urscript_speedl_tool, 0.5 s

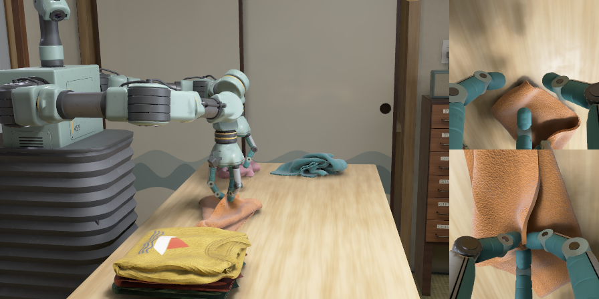R -4 417 1407, 0 100 0, -61 0 79, 5, tips 0 -12 144, 8 4 143, -10 5 143. L 21 371 1586, 0 100 0, 99 0 15, 47, tips 0 32 146, 28 -16 147, -27 -16 147. Base. Camera 1290, -1 20 98, 100 3 0

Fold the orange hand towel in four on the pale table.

speedl(in_tool([0.008, -0.088, -0.037, 0.01, -0.01, -0.45]), a=5) # right
rq_move(241) # right
set_thumb([0.000, 0.000, 0.000]) # right
set_index([0.000, 0.000, 0.000]) # right
set_middle([0.000, 0.000, 0.000]) # right
speedl(in_tool([-0.059, -0.021, 0.058, 0.00, 0.00, -0.01]), a=5) # left
rq_move(170) # left
set_thumb([0.000, 0.000, 0.000]) # left
set_index([0.000, 0.000, 0.000]) # left
set_middle([0.000, 0.000, 0.000]) # left
set_base([0.000, 0.000, 0.000])
